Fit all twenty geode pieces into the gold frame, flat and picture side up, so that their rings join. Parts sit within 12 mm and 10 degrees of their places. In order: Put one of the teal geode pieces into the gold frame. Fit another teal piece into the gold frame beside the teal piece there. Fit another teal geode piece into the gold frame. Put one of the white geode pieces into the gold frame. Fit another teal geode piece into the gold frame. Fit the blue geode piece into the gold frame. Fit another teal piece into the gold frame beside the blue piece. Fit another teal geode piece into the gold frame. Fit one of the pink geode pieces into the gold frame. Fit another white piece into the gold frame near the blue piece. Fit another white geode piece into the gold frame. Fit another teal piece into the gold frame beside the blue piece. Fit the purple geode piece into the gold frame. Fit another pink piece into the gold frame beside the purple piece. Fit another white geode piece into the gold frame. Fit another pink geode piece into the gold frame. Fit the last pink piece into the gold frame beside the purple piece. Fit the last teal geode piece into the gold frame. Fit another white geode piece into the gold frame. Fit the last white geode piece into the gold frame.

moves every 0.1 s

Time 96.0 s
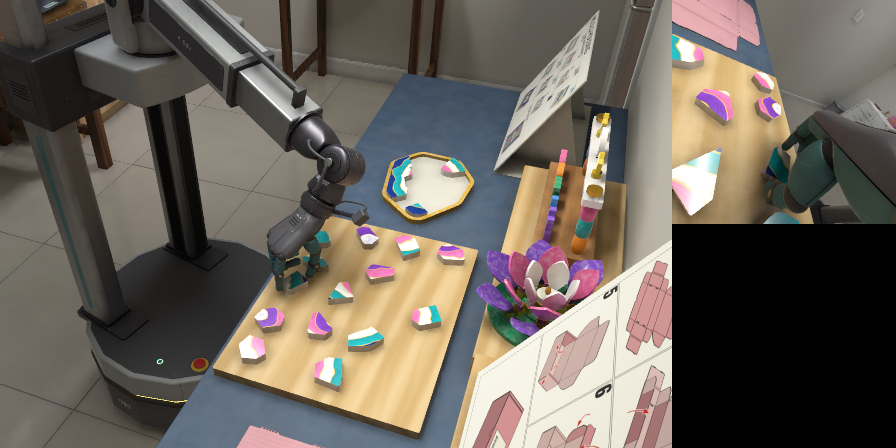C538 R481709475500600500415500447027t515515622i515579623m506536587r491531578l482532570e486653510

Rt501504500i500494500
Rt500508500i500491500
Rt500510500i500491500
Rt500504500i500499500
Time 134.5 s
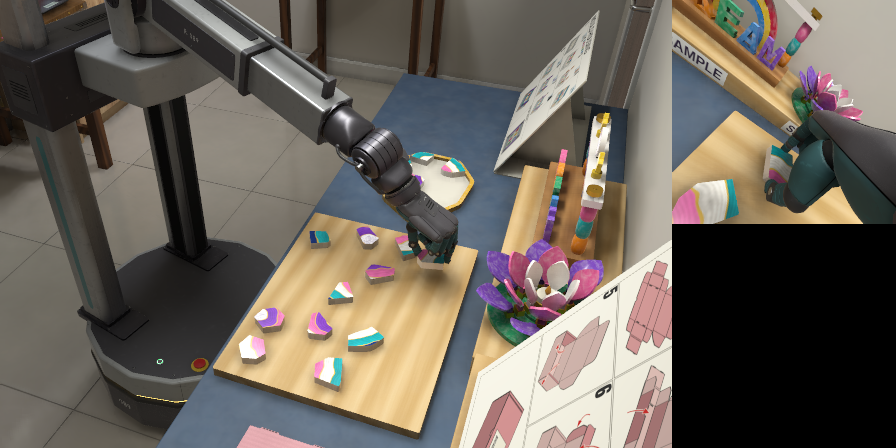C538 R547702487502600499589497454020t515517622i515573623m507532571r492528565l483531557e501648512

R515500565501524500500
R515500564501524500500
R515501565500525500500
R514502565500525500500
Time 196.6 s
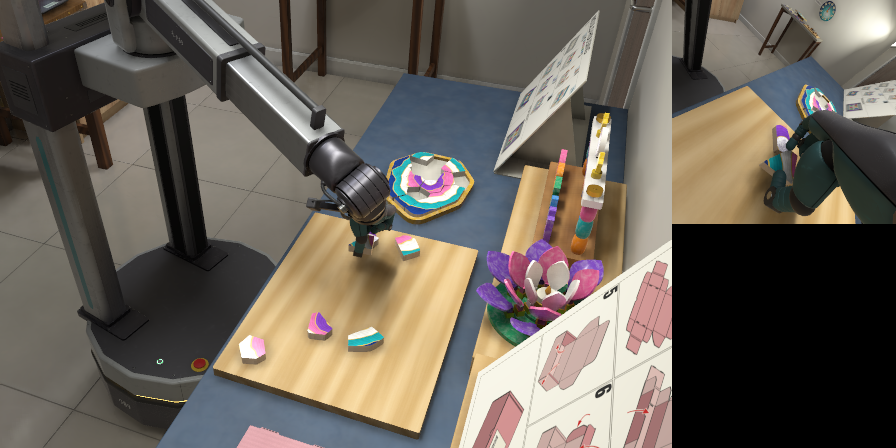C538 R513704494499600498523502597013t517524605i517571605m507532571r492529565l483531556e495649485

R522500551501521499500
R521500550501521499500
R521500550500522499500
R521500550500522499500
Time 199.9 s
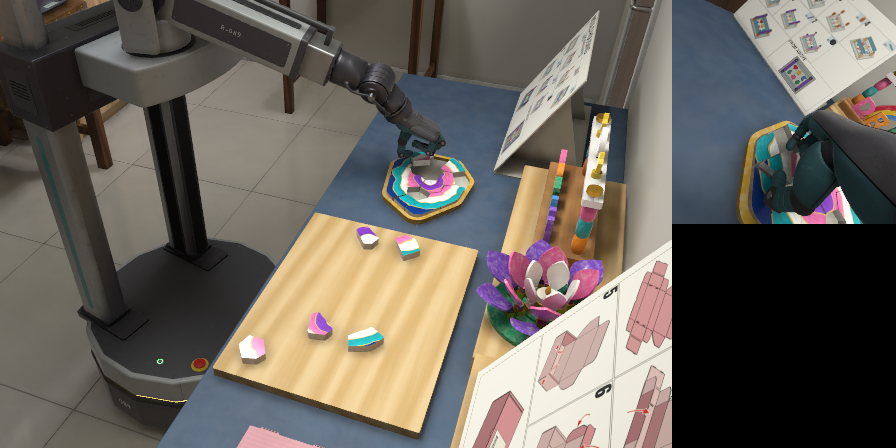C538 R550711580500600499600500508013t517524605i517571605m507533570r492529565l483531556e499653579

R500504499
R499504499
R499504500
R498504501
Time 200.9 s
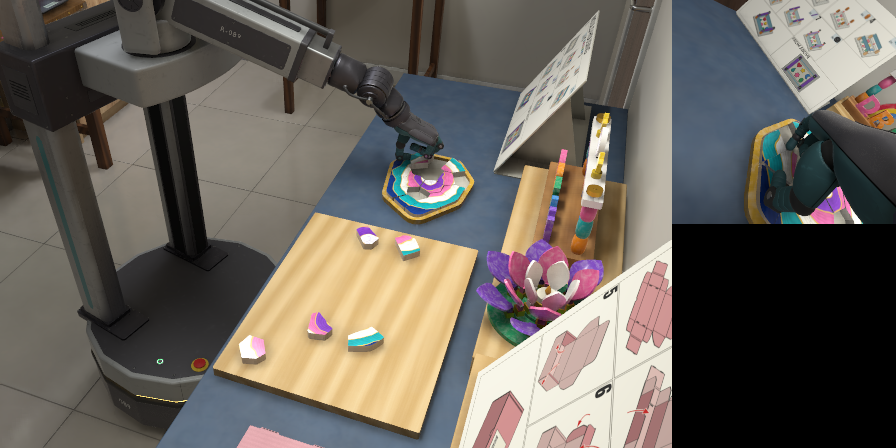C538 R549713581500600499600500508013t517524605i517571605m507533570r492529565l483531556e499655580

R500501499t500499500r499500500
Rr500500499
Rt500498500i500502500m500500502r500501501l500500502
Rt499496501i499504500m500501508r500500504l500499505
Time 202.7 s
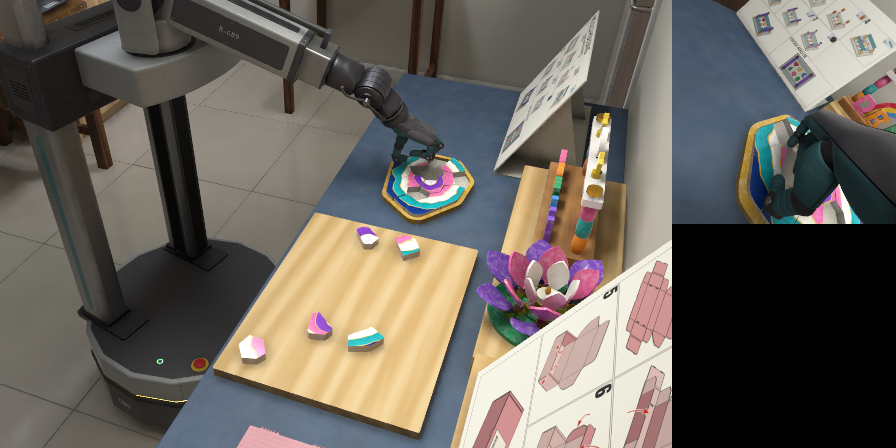C538 R547711575500600499599500510022t516519606i516577605m506536586r492532578l482532570e497653575

R478487447501494500500
R475489441500494501500
R474492438500493501500
R474496437500493500500
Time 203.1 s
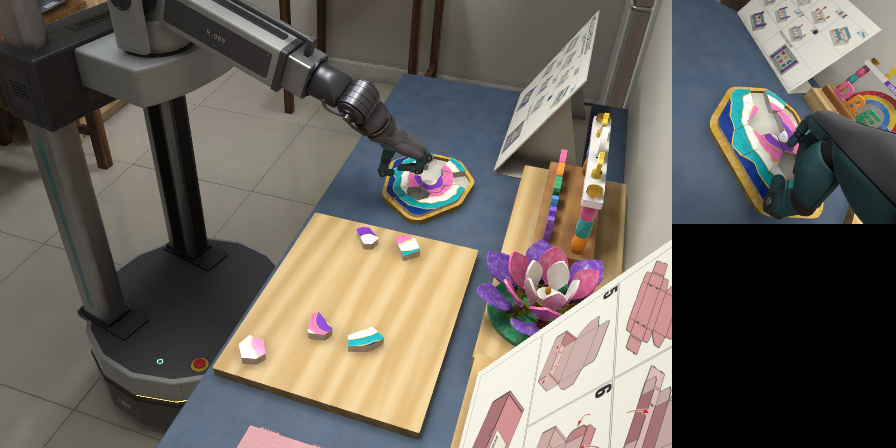C538 R537706552500600500598500519023t516519606i516577605m506536586r492532578l482532570e489649554

R474500437500493500500
R474501437499493501500
R474501437499493501500
R474500437500493501500
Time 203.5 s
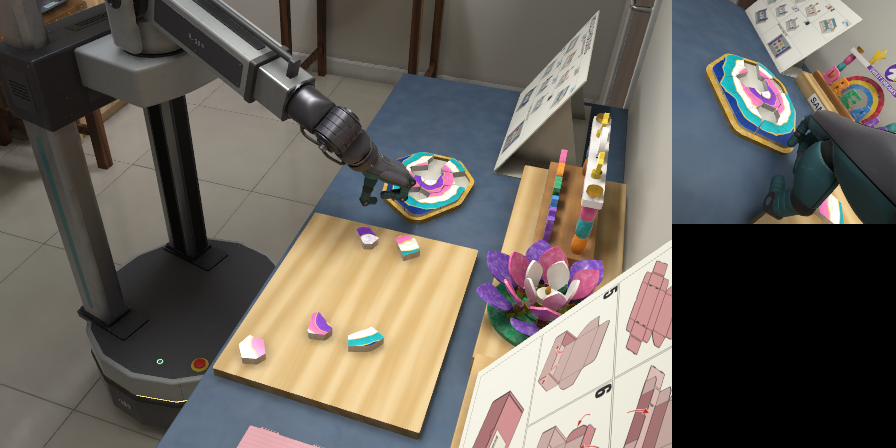C538 R526706526501600500596500530023t516519606i516577605m506536586r492532578l482532570e482650530

R474500437500493501500
R474501438500492501500
R474501438499492501500
R474501438499493501500
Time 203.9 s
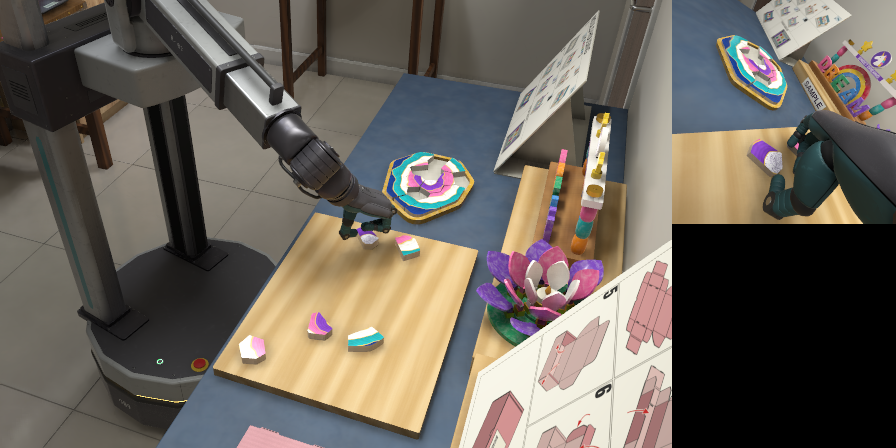C538 R515706500501600500592500540023t516519606i516577605m506536586r492532578l482532570e475650504

R474501438500493501500
R474501438500493501500
R474500437500493501500
R474500438500493501500
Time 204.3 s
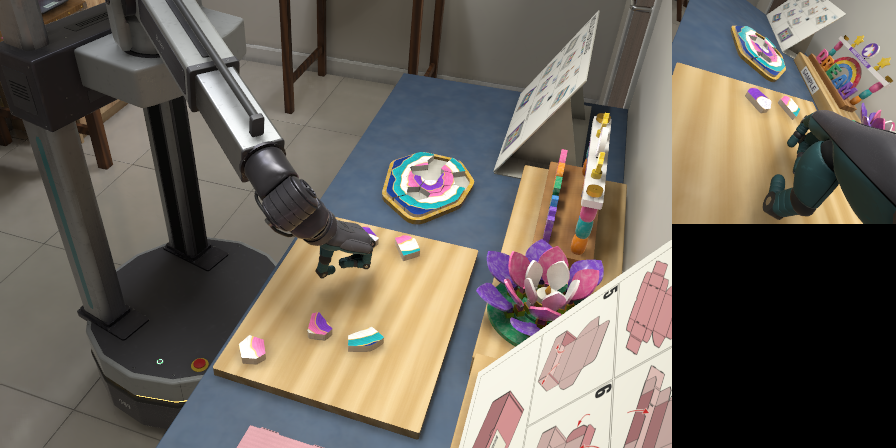C538 R503706474500600500587500549023t516519606i516577605m506536586r492532578l482532570e469651478

R475500440499493500500
R477501443499494500500
R481503453500495501500
R486505466500496501500
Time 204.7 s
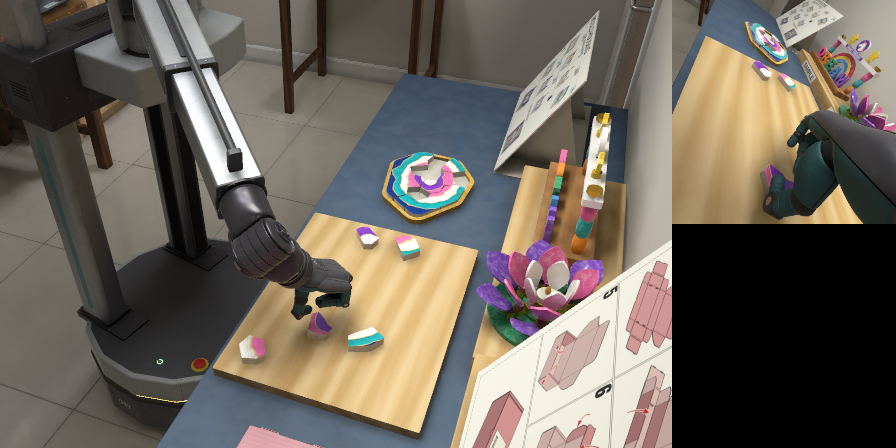C538 R494707451500600500582500557023t516519606i516577605m506536586r492532578l482532570e463652454

R492505481
R497505492499499500500
hold
hold
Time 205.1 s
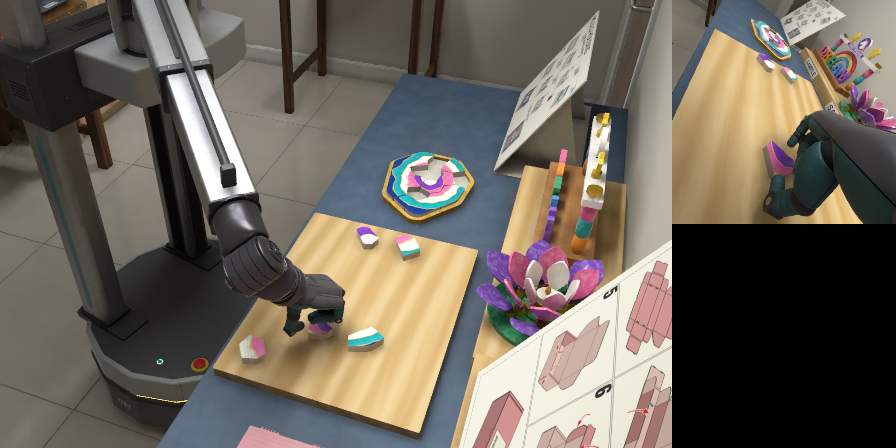C538 R491709446500600500581500559023t516519606i516577605m506536586r492532578l482532570e462654449

hold
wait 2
R501500501
hold
R501500501
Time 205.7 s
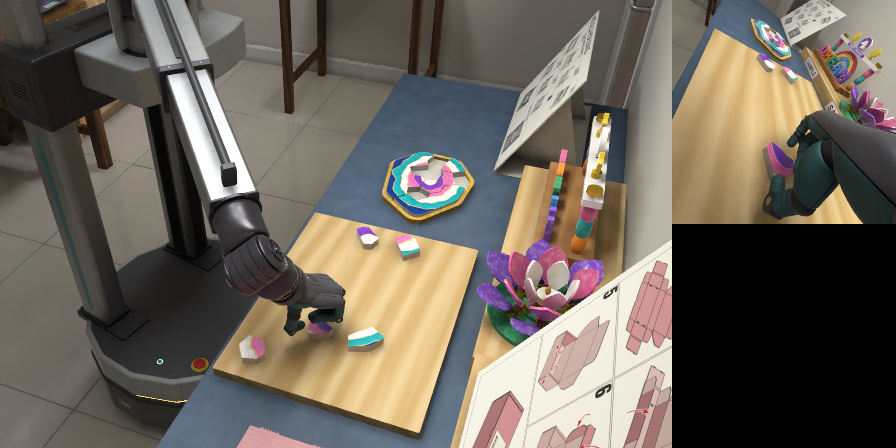C538 R491708446500600499581500559023t516519606i516577605m506536586r492532578l482532570e462654450

hold
hold
R501504500
R501507500
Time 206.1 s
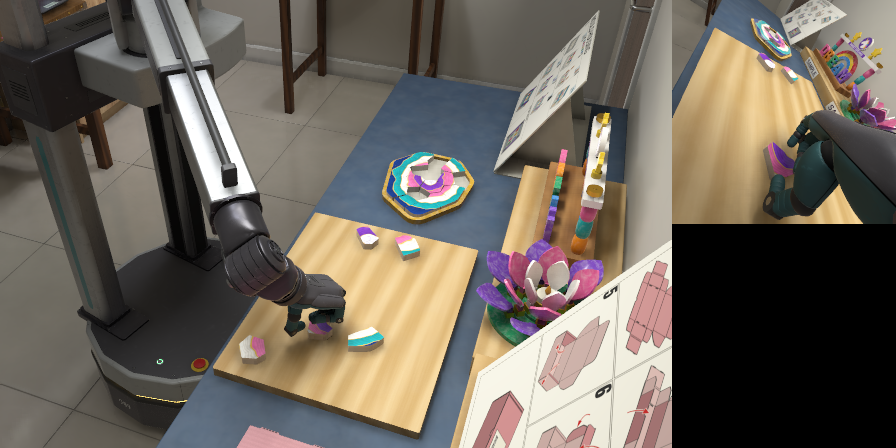C538 R492709446500600499581500559023t516519606i516577605m506536586r492532578l482532570e462654450

R500508500
R500505500
hold
R501501500t500502499i500498500
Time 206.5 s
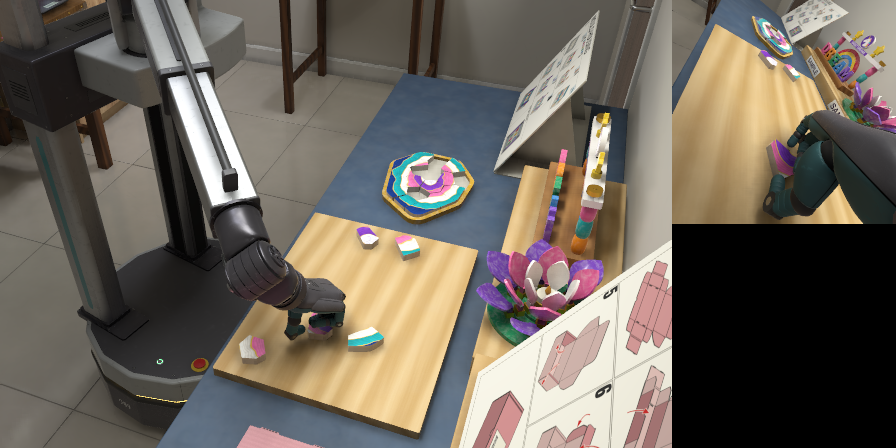C538 R492711446500600499581500559023t516519606i516577605m506536586r492532578l482532570e462656450

Rt501505498i501495500
R501501500t501508499i501491500
R500501500t501504499i501495500
Rt500503500i500495500
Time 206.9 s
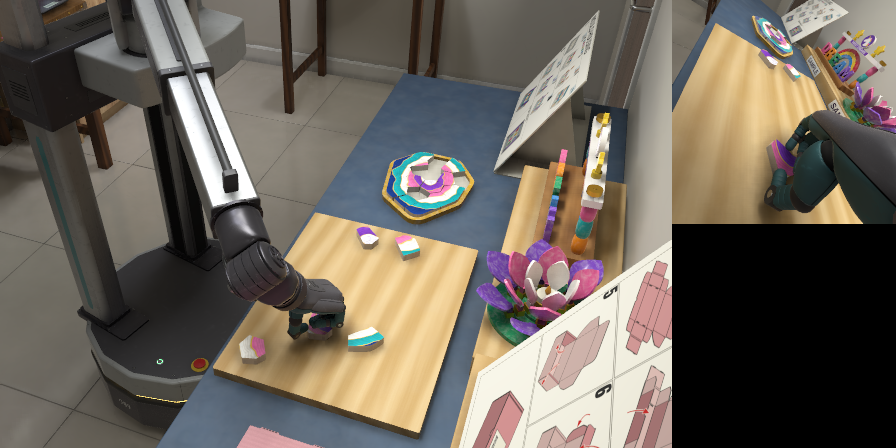C538 R492712446500600499581500559013t517526604i518570605m506536586r492532578l482532570e462657450

Ri500495500
Rt500502500
Rt500503500
Rt500499499i500499499
Rt501501499i501496498m500499498r500499497l500500499
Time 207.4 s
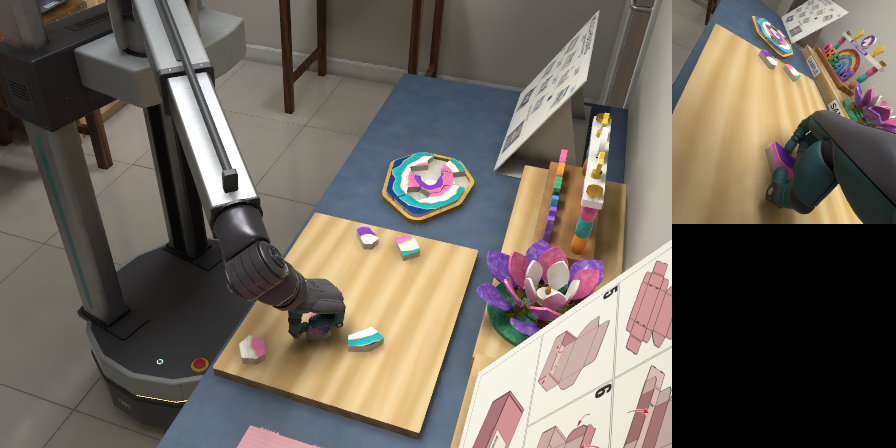C538 R492712447500600499581500559009t517528604i518567606m506536586r492532578l482532570e462657450

Rt501505498i502493497m501498496r500499496l501499496
Ri501493497m501498496r500499496l502499496
Rt500506499m500498496r500499496l502499496
Rt500498501i499505502m500501503r500501503l500501502
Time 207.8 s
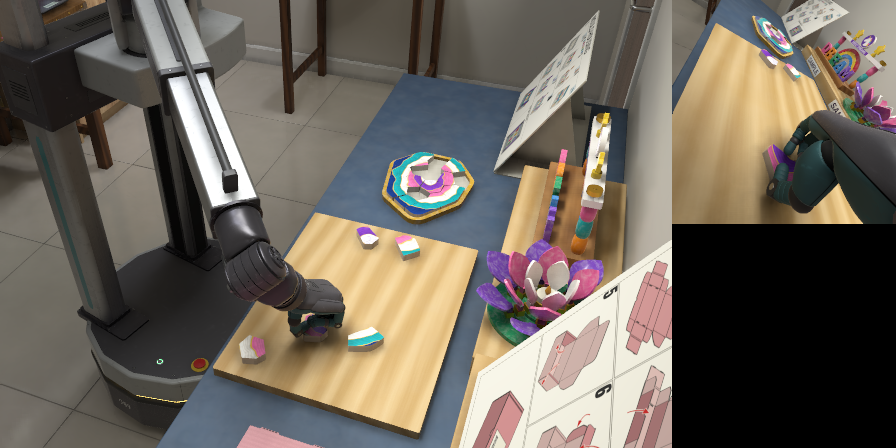C538 R492712446500600499581500559000t518532602i519560603m507534582r492531575l483531566e462657450

R501499500m500501503r499501503l500500504
R501496500t500493502i499509503m500501503
R501492500t499492501i499509501m499501502r500500501l500501502
R500490500t499490502i499510500l500501501
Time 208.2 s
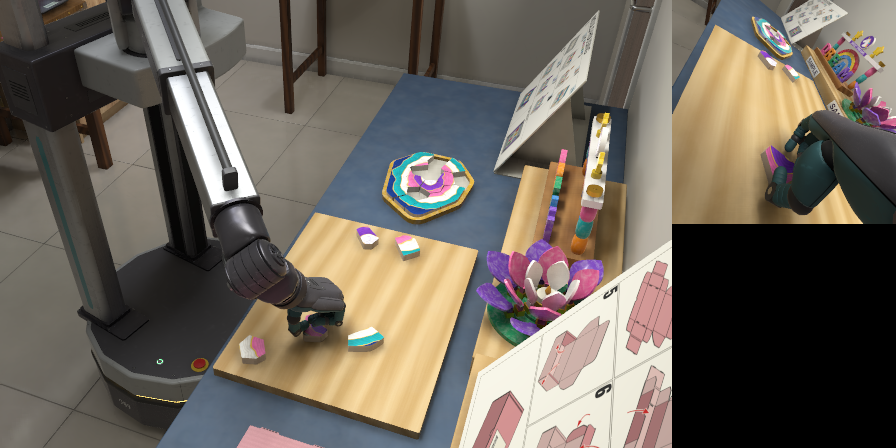C538 R492711446500600499581500559008t518528604i518567605m507535585r491532578l483531569e462655450

R500490500t498490503i498510500l500501501
R500492500m500501501
R501495500t499497501l500500501
R501497500
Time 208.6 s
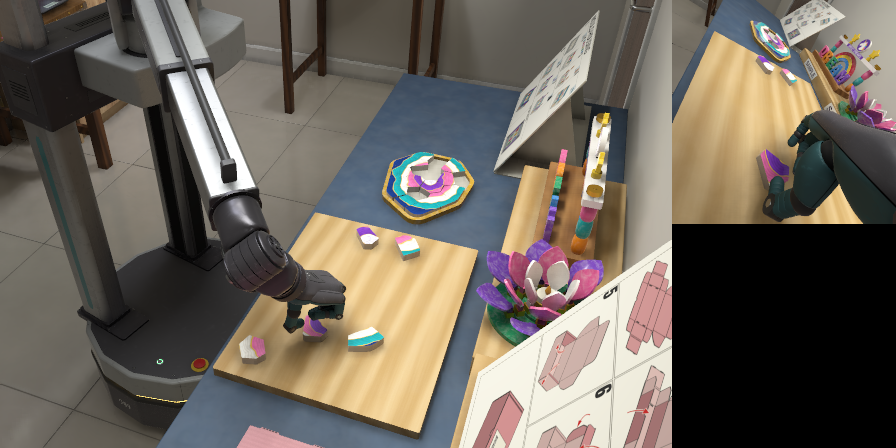C538 R492707447500600499581500559025t516517607i516579605m506536587r492531578l482532570e462652450

hold
hold
hold
R499501499500499500500
R497502498500497500500t500503499i500497499m500499499r500499498l500500499
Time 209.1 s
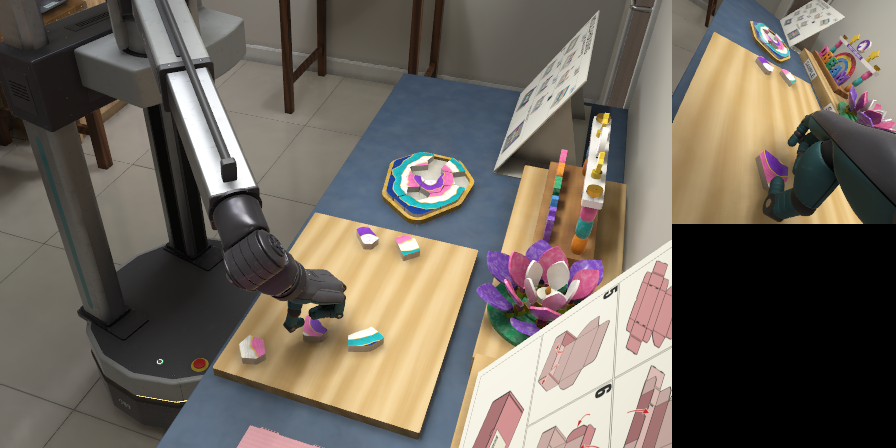C538 R492707446500600499580500559025t516517607i516579605m506536587r492531578l482532570e462652450

R496503496500495500500t500501500i500499500m501500500r500500499l500501501
R495504496501495500500t500502500i500498500m501500500
R496504497t500500499m500500501
R498504499500498501500t500500499
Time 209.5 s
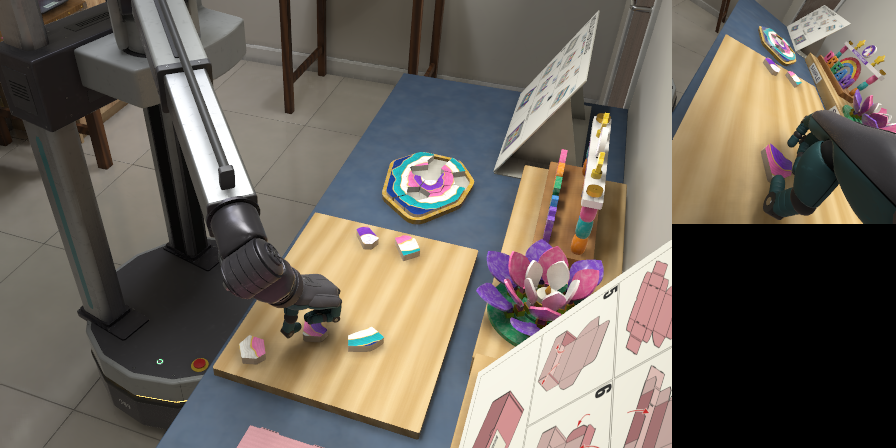C538 R490708445501600500577500564022t516519606i516577605m507536587r492532578l482533570e461654447

hold
hold
hold
R501504500
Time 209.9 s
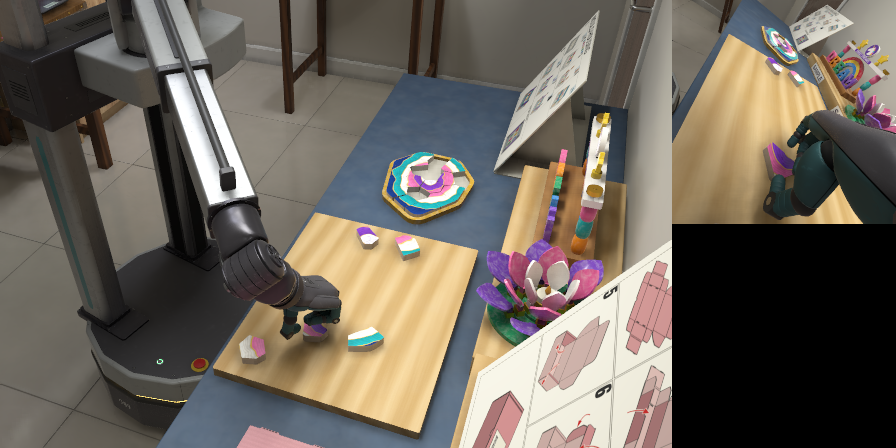C538 R489709445500600500576501565022t516519606i516577605m506536587r492532578l482533570e462654447

R501507500
R500508500
R500505500
R500503500
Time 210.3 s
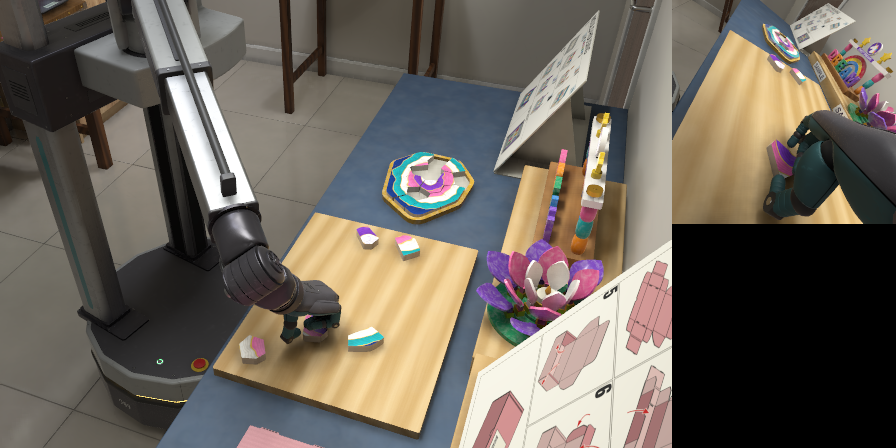C538 R489711445500600500576500565022t516519606i516577605m506536587r492532578l482533570e462656447

Rt501501499i500498500
Rt501504498i501495500
R501501499t501508498i501492500
Rt501505499i501495500
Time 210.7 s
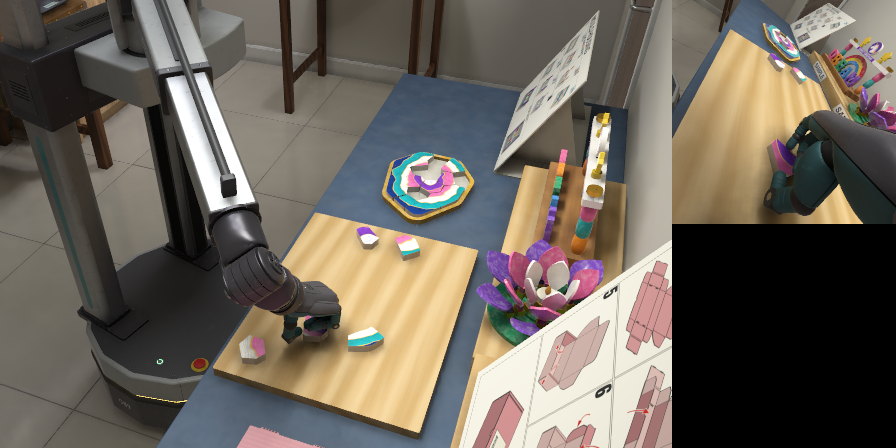C538 R489712445500600500576500565016t517523604i517572605m506536587r492532578l482533570e462657447

Rt501504500i501495500
Rt500499500i500499500
Rt500501499i500497498m500500498r500499498l501500499
Rt500503499i501495498m500498496r500499496l501499496
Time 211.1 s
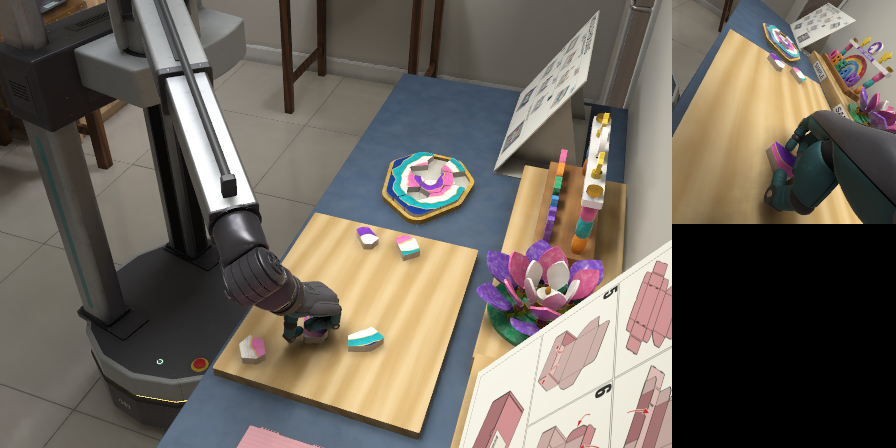C538 R489712445500600500576500565011t517526604i518568604m506536586r492531578l482532570e462657447

Rt500505499i501494498m500498496l502499496
Rt500505499i501494499m500498496r500499496l502499496
Rt500502500i500498500m500498496r500499496l501499496
Rt500501500i500499500m500498496r500499496l501499496
Rt500499501i499503502m500501503r500501503l499501503
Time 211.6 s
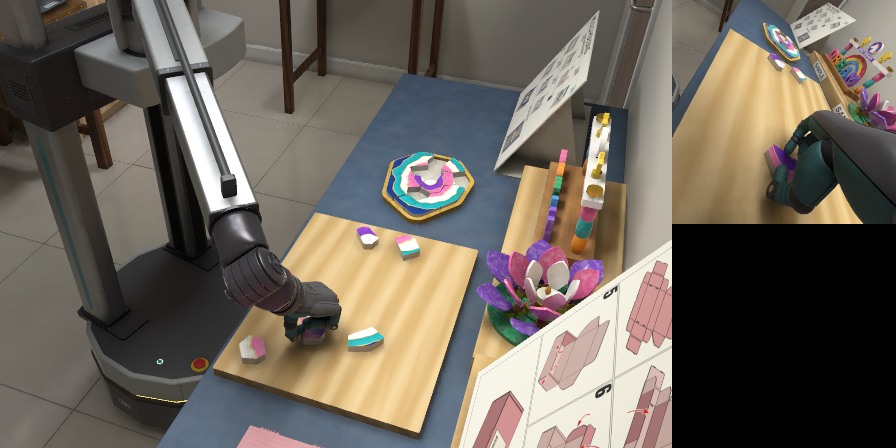C538 R489712445500600500576500565002t517530603i519563603m506532580r492530572l483531563e462657447

R500499500t500498501i499505502r500501503
R500496500t500494501i499508501l499501504
R501493500t500491502i499509500m500501502r499501503l500501502
R501490500t499490502i499510500m500501502l500501502
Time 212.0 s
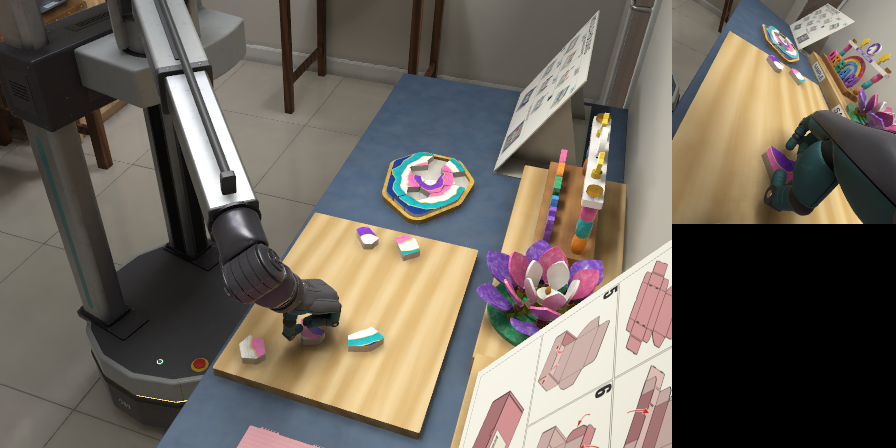C538 R489710445500600500576501565015t517523605i517572605m506534585r491531577l482532568e462655447

R501490500t499492502i499508500m500501502l500501502
R500492500i499505500m500502502l500500503
R500495500l500500501
R500497500l500500501
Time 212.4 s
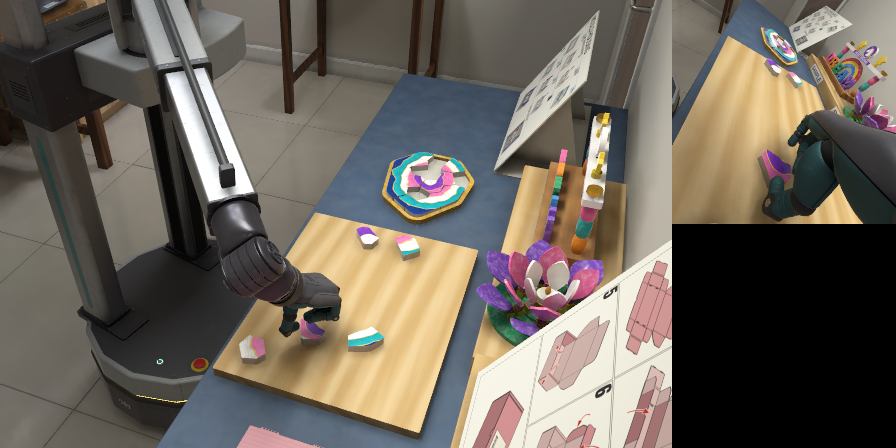C538 R489707445500600500576501565025t517517606i516579605m506536587r491532579l482532570e462653447

Rl500500501
hold
R501500500
Rt500502499i500498500
R500500499500498500500t500502500m500500499r500499499
R499500498500495500500t500505499i501495499m500499496r501499496l501500498
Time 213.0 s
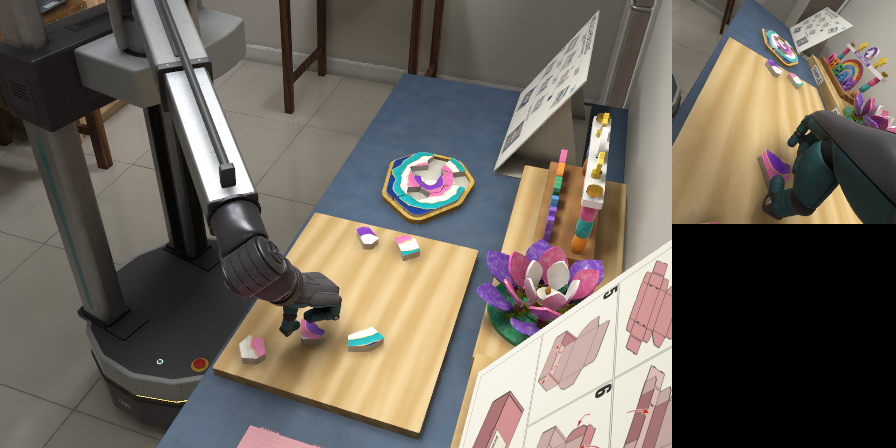C538 R489707445500600500575500566023t517519606i516577605m506536586r491531579l482532570e462652447

R498502496500491500500t500501500i500499500m499500500r500500499l500500501
R497504495500490500500t500499500m500500501
R498505496500493500500r500500501
R499504499500496500500t500499500
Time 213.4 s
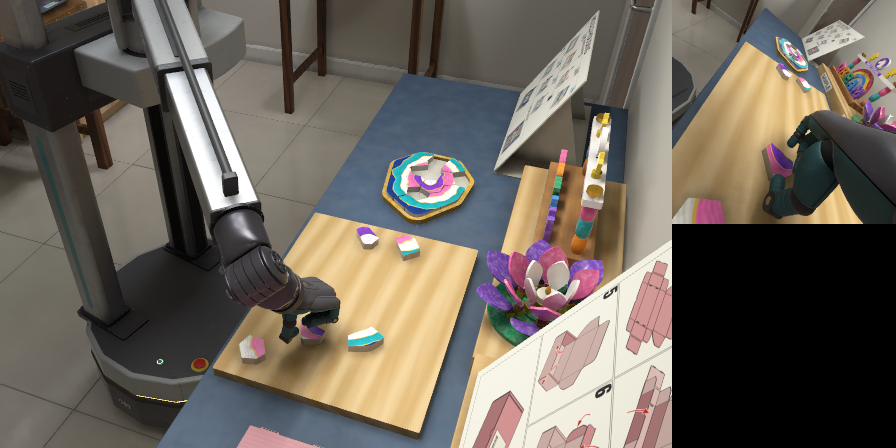C538 R488708443500600500567500574022t517519606i516576605m506536586r491532578l481532570e463654443

hold
hold
hold
R501504499
R501508499
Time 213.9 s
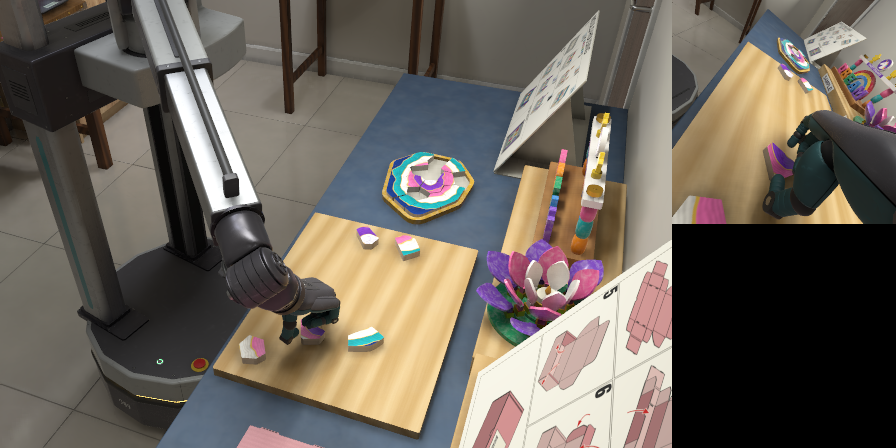C538 R488709443500600499566500575022t517519606i516576605m506536586r491531579l481532571e463654443

R500508500
R500506500
hold
Rt500501499i500498500
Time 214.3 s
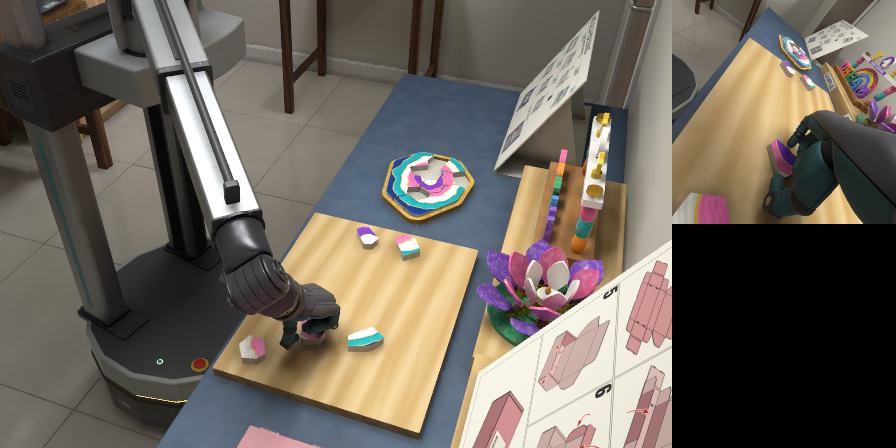C538 R488712443500600500566500575022t517519606i516576605m506536586r491531579l481532571e463657442

R501500500t501504498i501495500
R501501500t501508498i501492500
Rt501505499i501495500
Rt500504500i500495500
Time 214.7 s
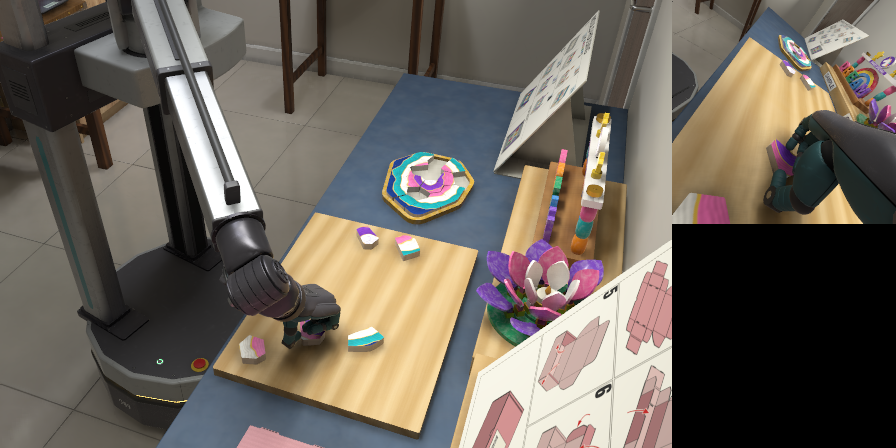C538 R488712443500600500566500575013t518525604i517570605m507536586r491531579l481532571e463657442

R500500500t499499500i500499500
Rt499501499i500497499m500499498r500499497l501500498
Rm500498496r500499496l502499496
Rt500502499i500497499m500498496r500499496
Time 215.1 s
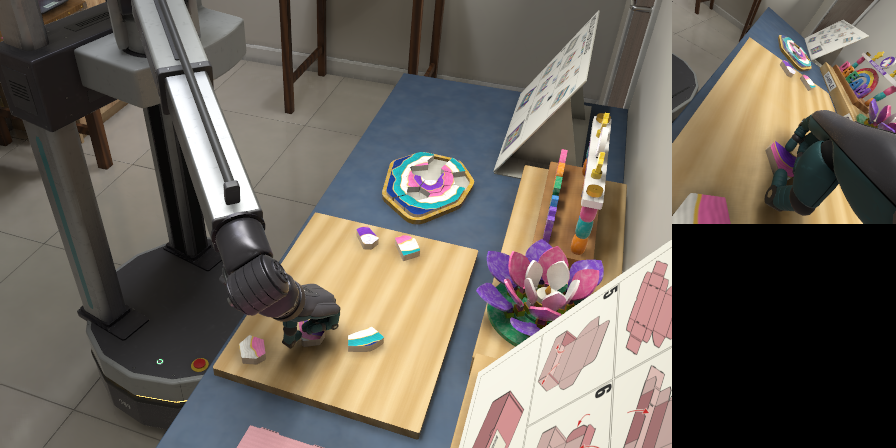C538 R488712443500600500566500575011t517526603i518568605m507535585r491531577l482532569e463657443

Rt501503499i501496499m500498496r500499496l502499496
Rt501504499i501496499m500498496r500499496l501499496
Rt501502501i500500501m500502505r500501503l499502504
Rt500500501i500500501m500503506l499502506
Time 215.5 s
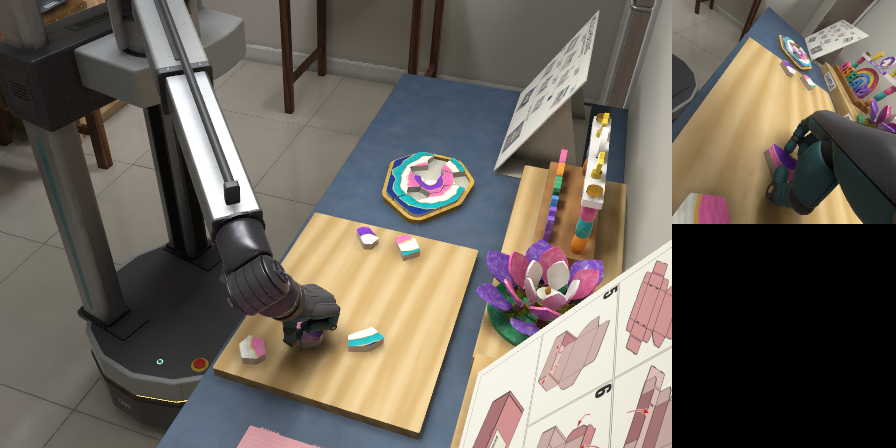C538 R488712443500600499566500575004t518529603i518564604m507533581r492530574l483531565e463657443

Rt500500501i499502501m500501503r500501503l500501503
Rm500501502r500500501l500501502
hold
R501499500t500497501i500503501
R501495500t499492501i499506500l500500501
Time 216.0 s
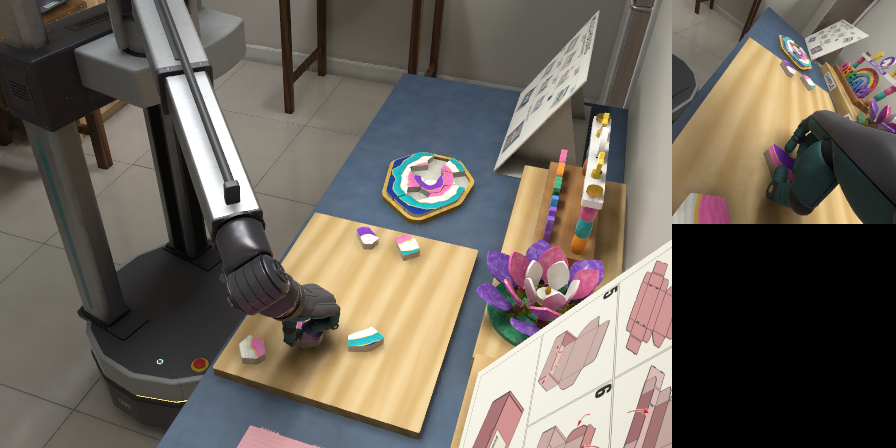C538 R488712443500600499566500575007t517529604i518567605m507536587r492531578l482532570e463657443

R500491500t499490502i499509500
R500490500t499490502i499510500
R500491500t499494502
R501493500
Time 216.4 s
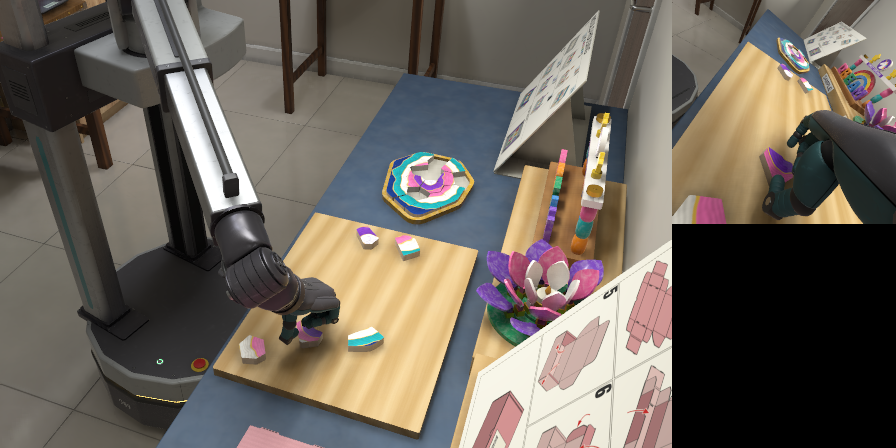C538 R488708443500600499566500575024t516518606i517577605m507536587r492531578l482532570e463654443

R501495500
R501497500
hold
hold
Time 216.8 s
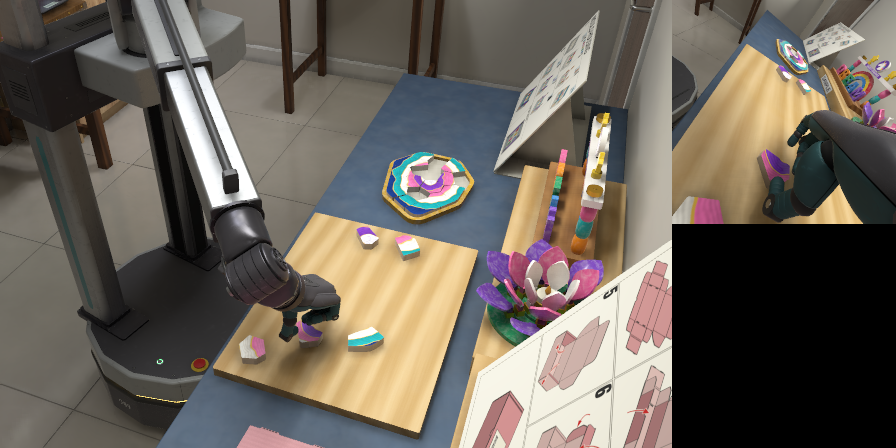C538 R488707443500600499566500575025t516517607i517578605m507536587r492531578l482532570e463652443

R500501498500499500500t500501500i500499500
R499501497500497500500t500502500i500498500
R498503496500495500500t500505499i500495499m500500497r500500497l501500499
R498504495500495500500t500500499i500499500m499501500r499500500l501500501
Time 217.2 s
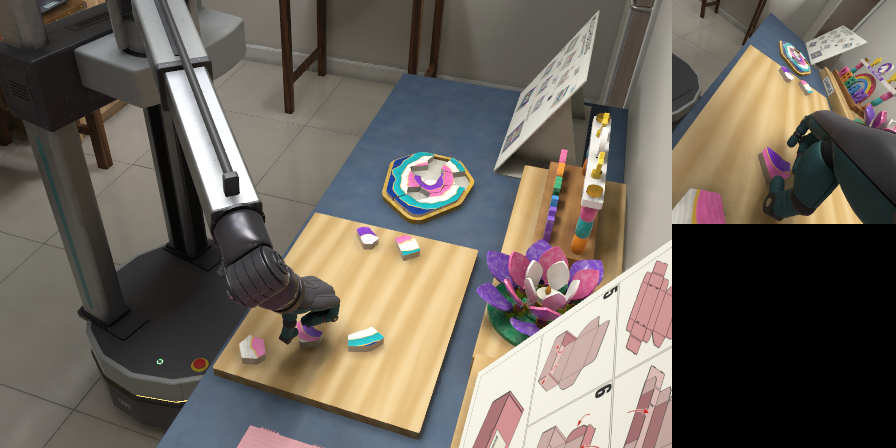C538 R488707442500600499563500577022t516519607i517576605m507536586r492531578l482532570e464653441

R499504496500497500500t501500499
R500503499r500500501
R500502500500499500500m500500501
hold
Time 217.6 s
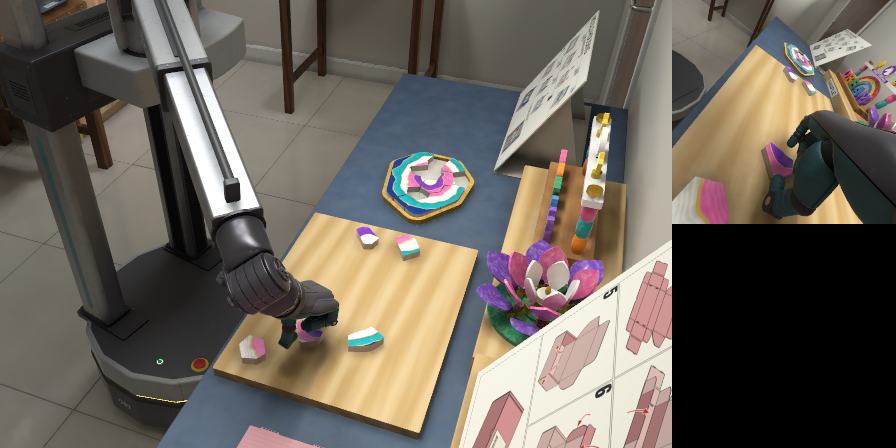C538 R487709441500600500561500579022t517519606i517576605m506537587r491531579l482532571e464654440

hold
hold
R500504500
R500508500500501501500
R501508500
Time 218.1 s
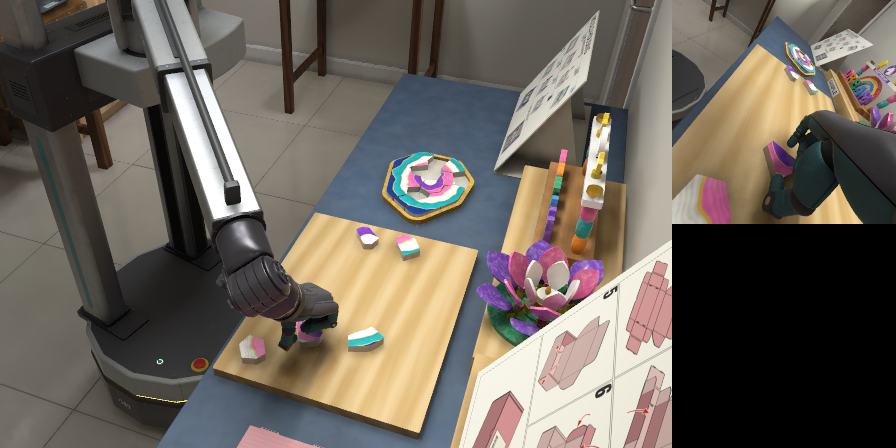C538 R487710441500600500561500579022t517519606i517576605m506536587r492531579l482532571e464656440

R501506500
hold
Rt500502499i500498500
R500501500t500505498i500495500
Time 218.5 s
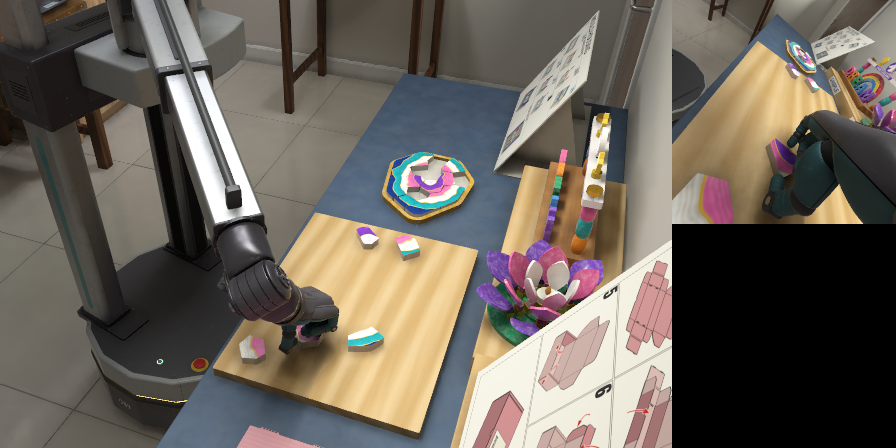C538 R487712441500600500561501579022t517520606i517576605m506536587r492531579l482532571e464657440

Rt501508499i501491500
R501501500t500505499i500495500
Rt501503500i501495500
Rt499497500i500499499
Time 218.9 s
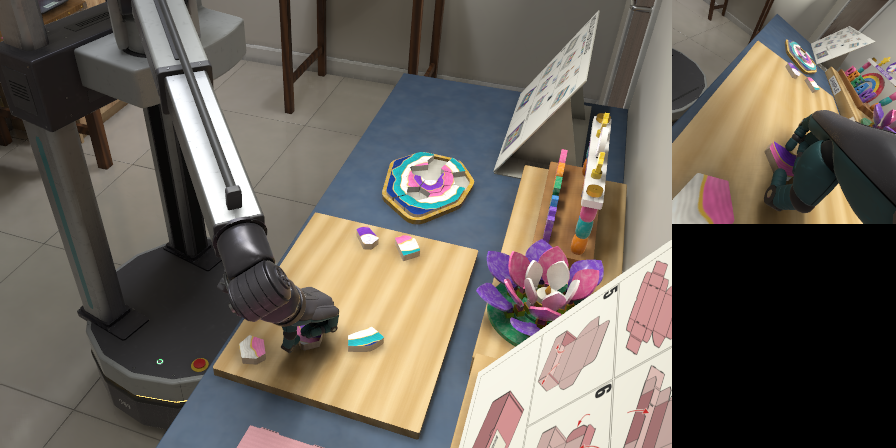C538 R487712441500600500561501579012t517526604i517570606m506536587r492531579l482532571e464657440

Rt500500499i501496498m500499498r500500498l500500499
Rm500498496r500499496l501499497
Rt500502499i500496499m500498496l502499496
Rt500502500m500498496r500499496l502499496
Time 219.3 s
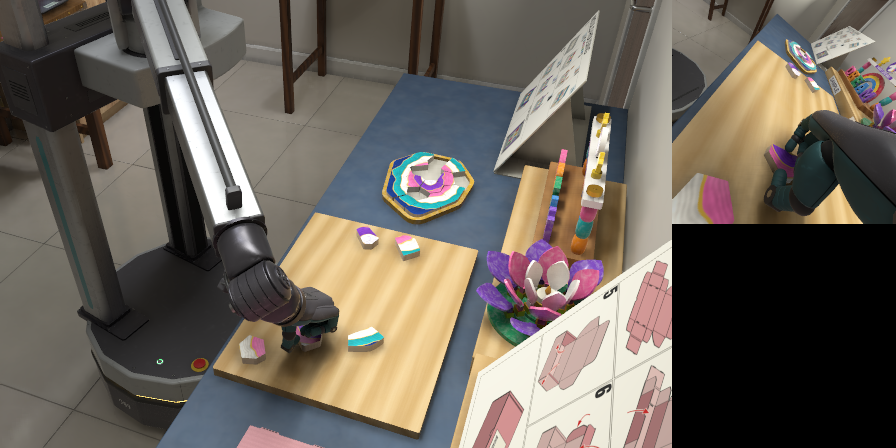C538 R487712441500600500561501579010t517525604i518566604m506535584r492531576l482531568e464657440

R500500500t500502500m501498496r500499496l501500497
Rt500503500i500497500m501499496r500499496l501500497
Rt500503499r500499496
Rt500502499
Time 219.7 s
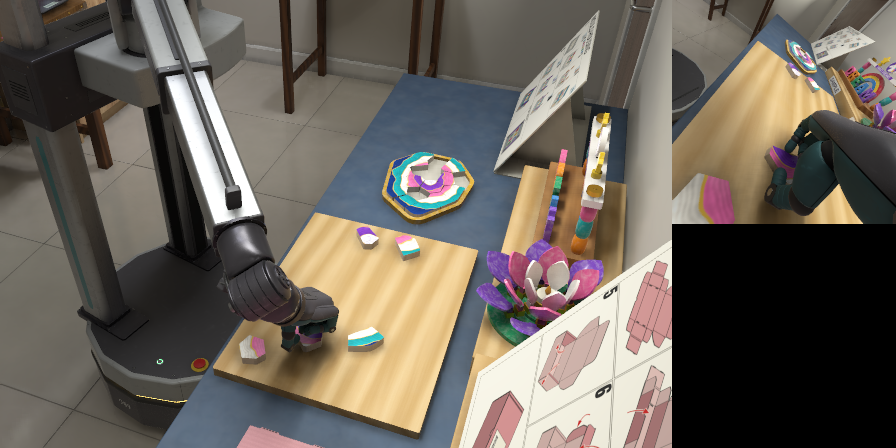C538 R487712441500600500561501579008t518527604i518566605m507533579r492529572l483531564e464657440

R501497500t500500499i500499499m500500501r500500501l500500501
R501493500t500499500i500501499
R501490500t500498500i500502500m500500502r500501502l500500502
R500490500t499495501i499507501m499501503r500501503l500501502
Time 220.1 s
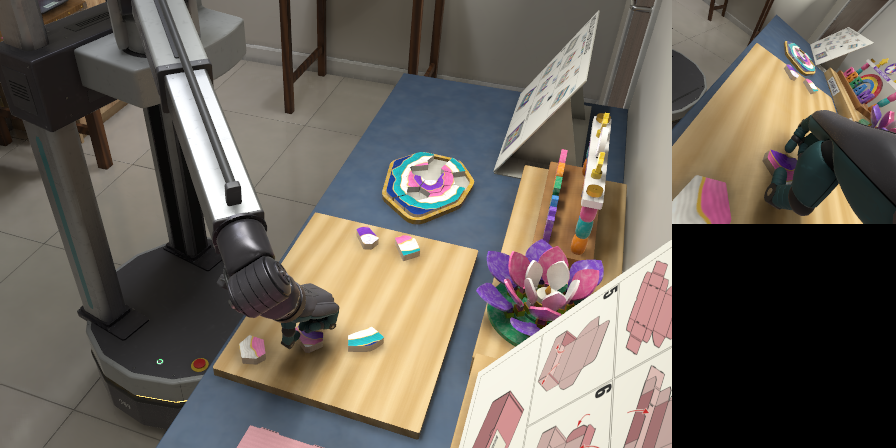C538 R487710441500600500561501579008t518526604i518566604m507533580r492530573l483531565e464655440

R500491500t499493502i499509501m499501503l500501502
R500494500t498491503i498511500m499503505r499501503l500501502
R501497500t499494502m500501503r499501503l500501504
Rm500502503l500501504
